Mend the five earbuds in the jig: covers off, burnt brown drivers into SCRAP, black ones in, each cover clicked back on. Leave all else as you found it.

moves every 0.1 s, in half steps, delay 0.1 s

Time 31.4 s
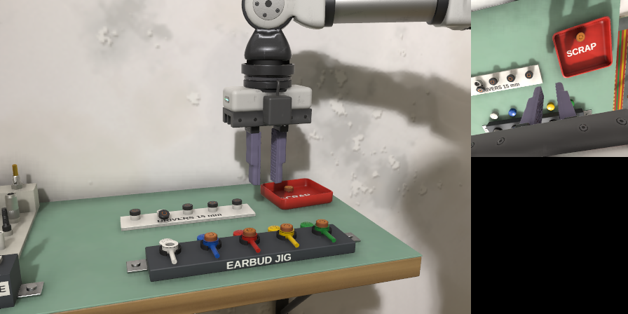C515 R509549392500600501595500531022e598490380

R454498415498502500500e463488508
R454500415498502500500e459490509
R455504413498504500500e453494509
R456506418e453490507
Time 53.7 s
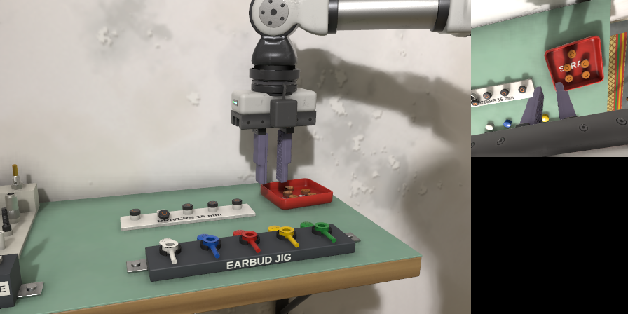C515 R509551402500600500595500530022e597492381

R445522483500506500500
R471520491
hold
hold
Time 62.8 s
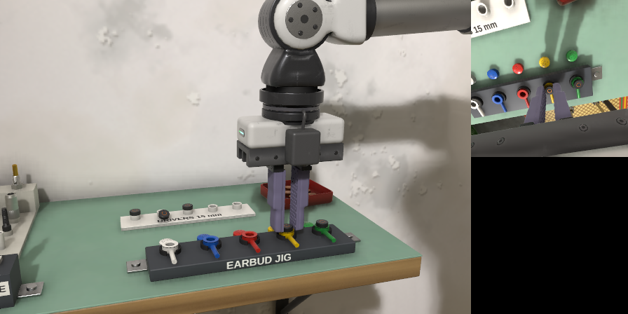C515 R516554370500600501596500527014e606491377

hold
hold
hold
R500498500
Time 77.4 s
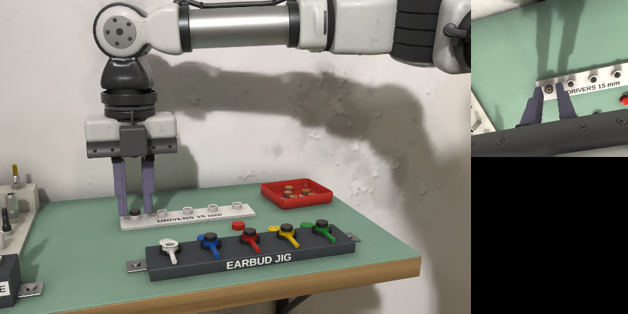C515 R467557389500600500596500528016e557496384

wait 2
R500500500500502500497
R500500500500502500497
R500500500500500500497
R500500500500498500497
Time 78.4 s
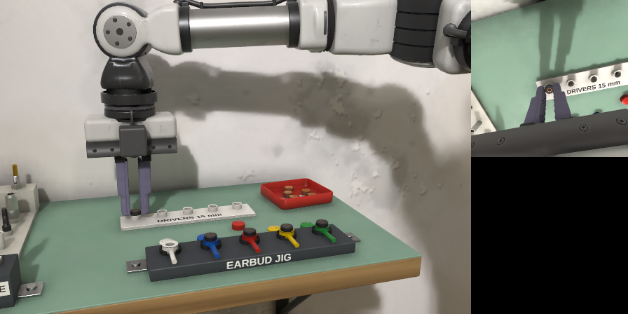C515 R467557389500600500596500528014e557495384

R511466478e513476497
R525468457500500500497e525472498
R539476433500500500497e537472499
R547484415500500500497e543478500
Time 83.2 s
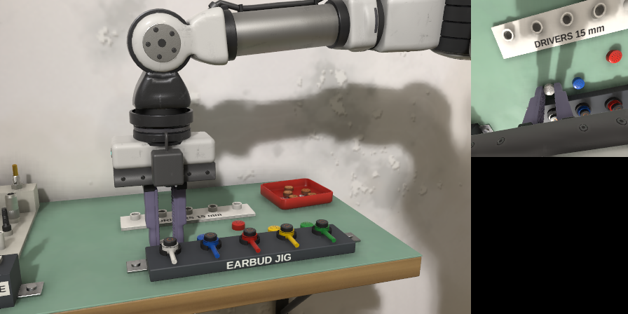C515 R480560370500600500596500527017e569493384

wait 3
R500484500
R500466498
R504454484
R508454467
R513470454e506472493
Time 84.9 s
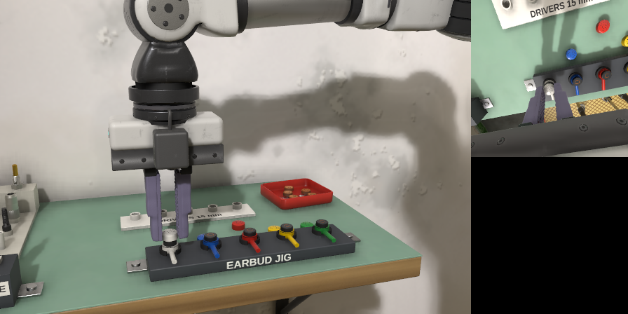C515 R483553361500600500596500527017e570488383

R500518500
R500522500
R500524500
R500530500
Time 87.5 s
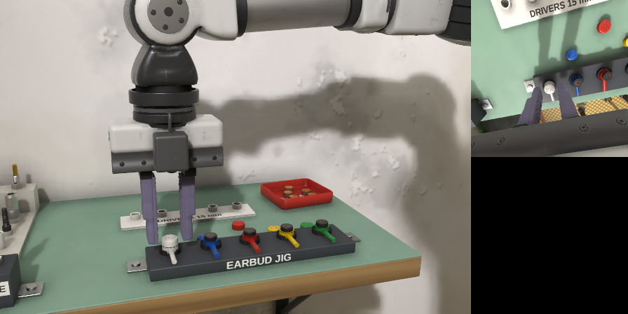C515 R483551361500600500596500528026e570488383

R524488537
R535504553
R537518558
R530530546
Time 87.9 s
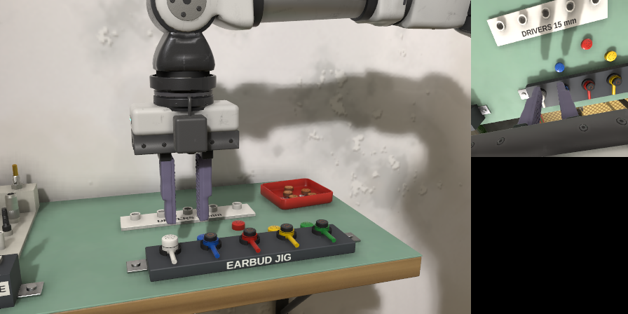C515 R489551370500600500596500527026e578489383

R518536529
R505524512
R501510502
R500500500
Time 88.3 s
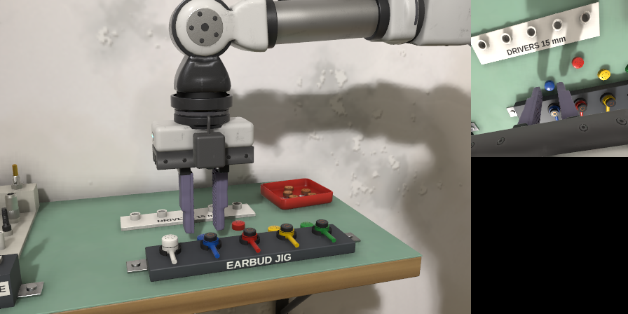C515 R491556374500600500596500527026e581492384

hold
hold
R500516500e500500500
R500528500
R500524500
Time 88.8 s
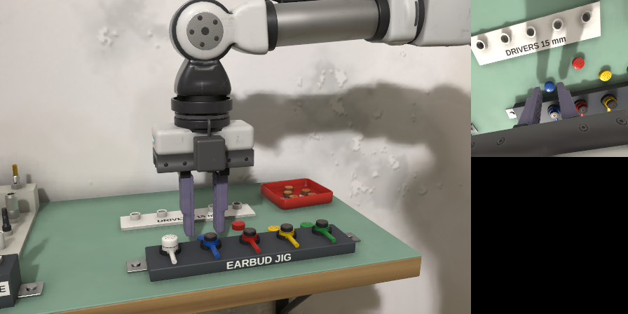C515 R491559374500600500596500527026e581493384

hold
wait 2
R500500500500500500474
hold
hold
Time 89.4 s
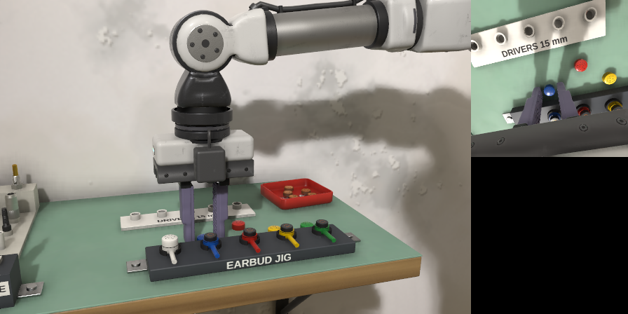C515 R491560374500600500596500527026e580493384

hold
hold
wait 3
R500484500
R500466498
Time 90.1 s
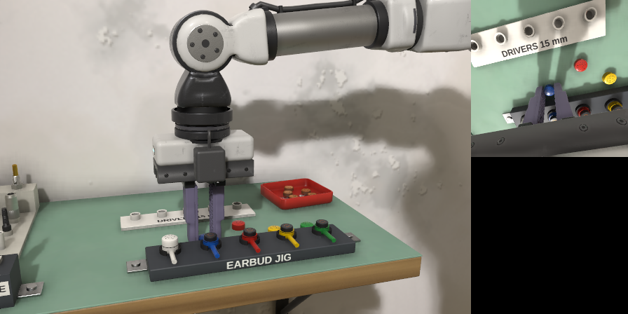C515 R491560374500600500596500527017e581493384

R504452482
R508454465
R513470454e508476494
R513490454e505484495
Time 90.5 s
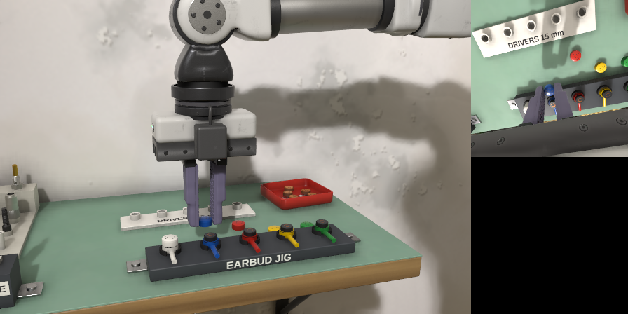C515 R492551369500600500596500528017e582489383

R508506467
R503512486
R500510498
hold
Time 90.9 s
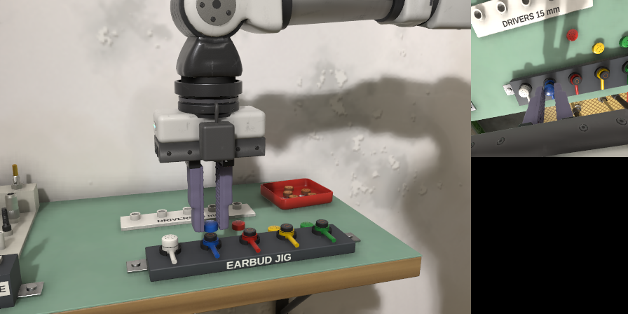C515 R494552364500600500596500527017e582488383

hold
hold
R500506500
R500512500
R500518500
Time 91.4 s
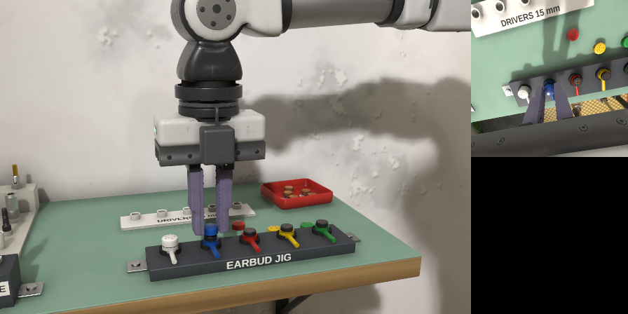C515 R494553364500600500596500527017e582489383

R500520500
R500524502
R500530502
R500532502
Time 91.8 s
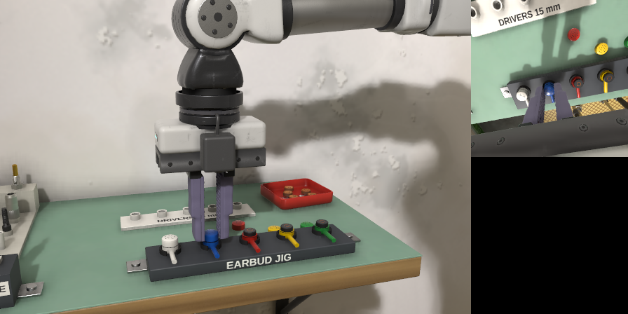C515 R494554364500600501596500527017e582490383

R500530500
hold
hold
R500512500
R500498500
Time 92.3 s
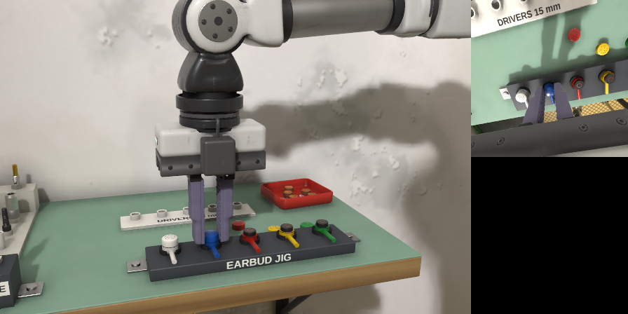C515 R494555364500600501596500527017e582490383

R500496500
hold
R500494500
Re500490498
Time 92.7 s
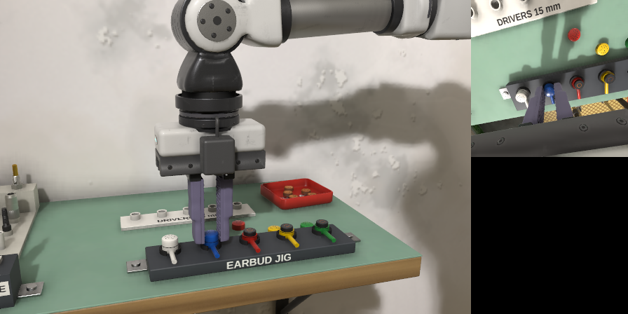C515 R494555364500600500596500527017e582491383

hold
hold
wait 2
R500494500500500500510
R500494500500500500509
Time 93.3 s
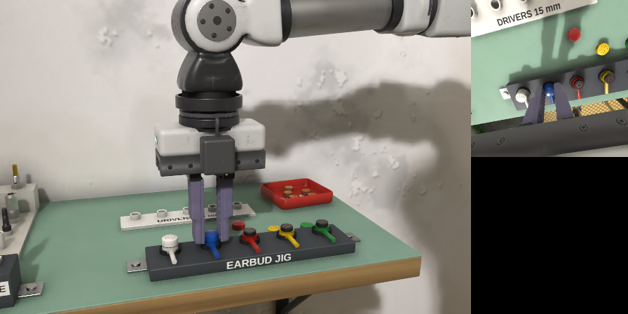C515 R494555364500600500596500528017e582490383

hold
R500498500
hold
hold
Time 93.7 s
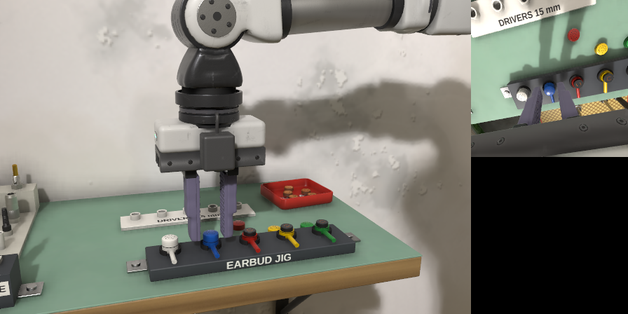C515 R494554364500600500596500527026e582489383

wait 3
R500488500
R501474504
R512474528
R522484555
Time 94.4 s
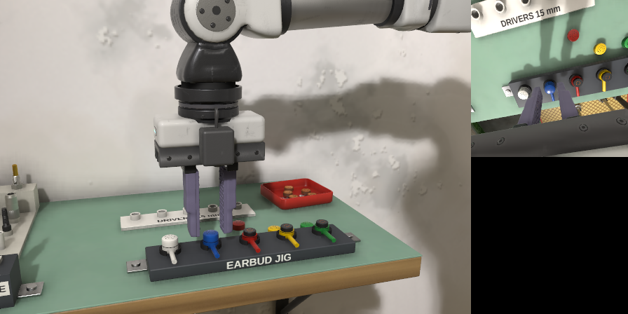C515 R494552364500600500596500527026e582488383

R530500579e542506496
R534514588e542512496
R530530573
R519538548
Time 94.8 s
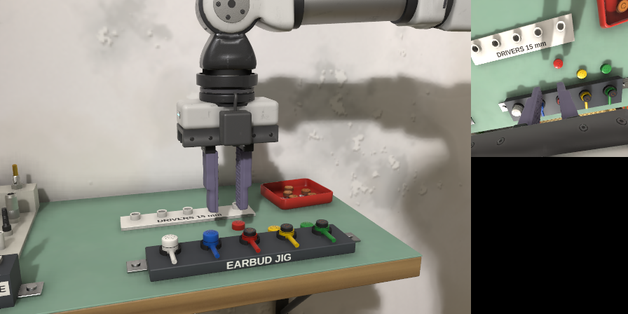C515 R500552380500600500596500527026e591491382

R509526523502500500500
hold
hold
R500500500
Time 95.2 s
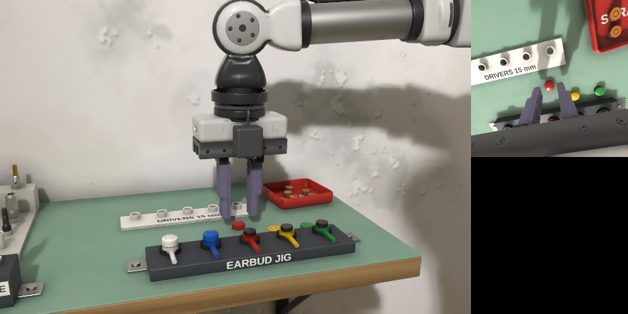C515 R502556384500600500596500527026e592493382

hold
R500508500
R498522500
R498526500
R498516500
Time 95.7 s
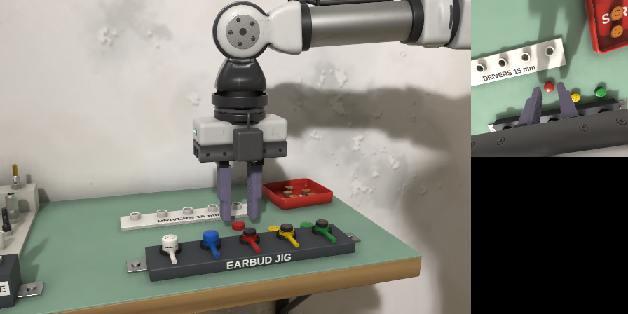C515 R502559384500600500596500527026e592495383

hold
hold
hold
R500500500500500500474
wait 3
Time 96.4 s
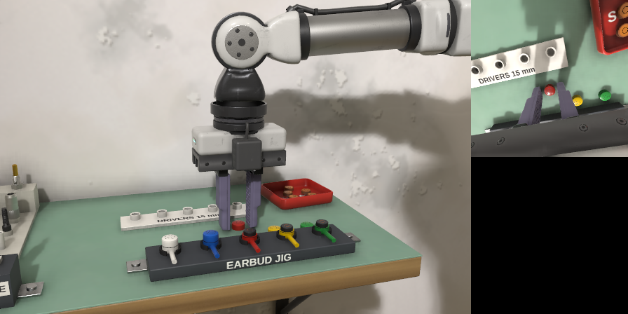C515 R502560384500600500596500527026e592495383

hold
hold
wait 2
R500484500
R501468496
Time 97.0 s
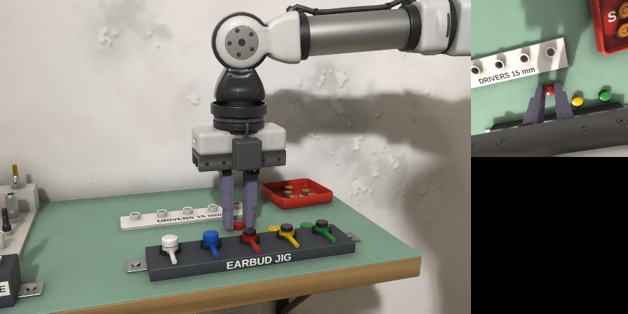C515 R502560384500600500596500527017e592495383

R504458484e504472493
R506458466
R509466445
R513478429
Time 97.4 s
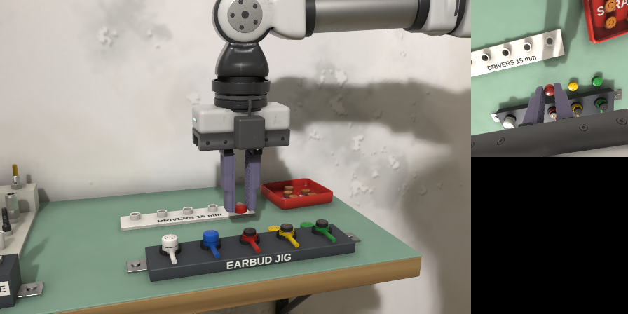C515 R503551378500600501596500527017e593490381

R512494433498500500500
R511504447e503492497
R505512470
R503514488
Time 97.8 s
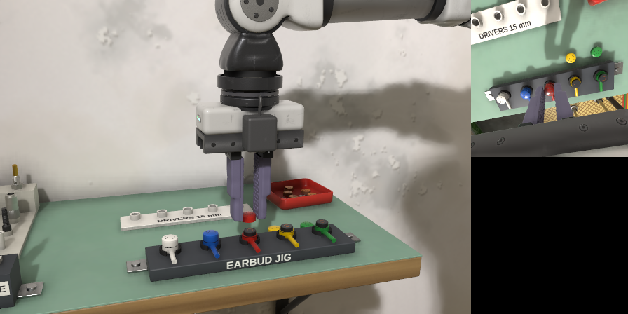C515 R505551368500600500596500527017e594488380

R500512498
hold
hold
hold
R500504502
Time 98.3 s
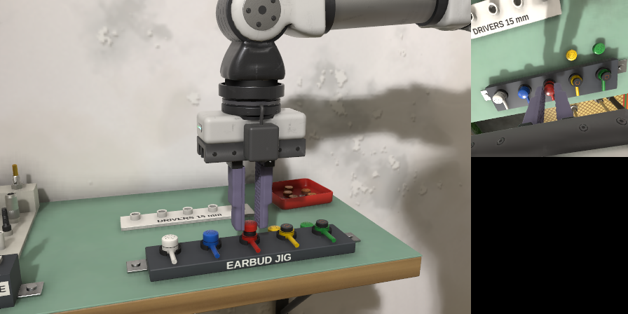C515 R505552367500600500596500527017e594489381

R500510502
R500518500
R500522500
R500526500
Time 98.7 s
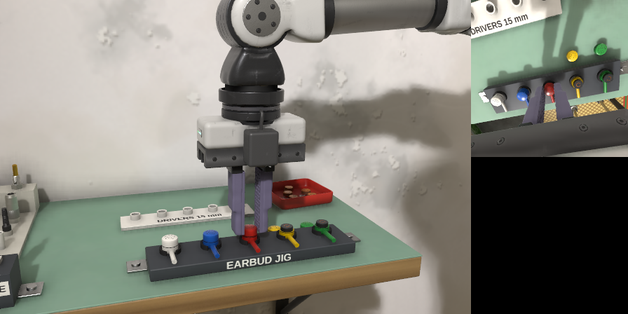C515 R505554367500600500596500527017e594490381

R500532500
R500532500
hold
hold
